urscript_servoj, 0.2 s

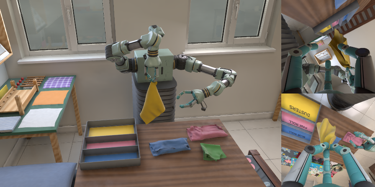R joints 125 19 -89 76 -114 140 107, 482 -91 394, 0 0 -100, 16 99 0, 3, tips 0 -6 147, 0 8 146, -14 2 141. L joints 75 56 -74 107 -57 57 14, 469 96 209, -1 -93 -36, 100 -1 0, 60, tips 0 38 146, 33 -20 147, -33 -19 146. Torso joints 240. Base. Camera 1727 -330 973, -88 12 -47, 14 99 -2
servoj([2.1776, 0.3339, -1.5556, 1.3197, -1.9865, 2.4358, 1.8746]) # right
rq_move(250) # right
set_thumb([0.000, -0.006, 0.147]) # right
set_index([0.000, 0.008, 0.146]) # right
set_middle([-0.014, 0.002, 0.141]) # right
servoj([1.3103, 0.9810, -1.2927, 1.8627, -0.9952, 0.9906, 0.2382]) # left
rq_move(147) # left
set_thumb([0.000, 0.038, 0.146]) # left
set_index([0.033, -0.020, 0.147]) # left
set_middle([-0.033, -0.019, 0.146]) # left
set_torso([0.240])
set_base([0.000, 0.000, 0.0000])

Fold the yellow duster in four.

rq_move(219) # right
set_thumb([0.000, 0.018, 0.130]) # right
set_index([-0.025, -0.014, 0.120]) # right
set_middle([0.005, -0.003, 0.131]) # right
set_thumb([0.000, 0.039, 0.146]) # left
set_middle([-0.032, -0.019, 0.146]) # left
set_base([0.000, 0.000, 0.0005])
